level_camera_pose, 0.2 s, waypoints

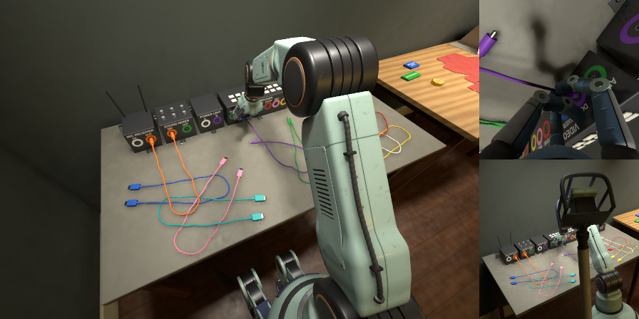R 26 547 640, -12 96 27, -38 -30 87, 14, tips 0 28 101, 8 -3 129, -8 -3 129. Base. Camera 589, 0 79 61, 100 0 0
R507637410488596527462470587014t500500500i500500500m500500500 B500500500

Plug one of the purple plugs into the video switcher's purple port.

R506637411485593533462464585012i485501491m515501491
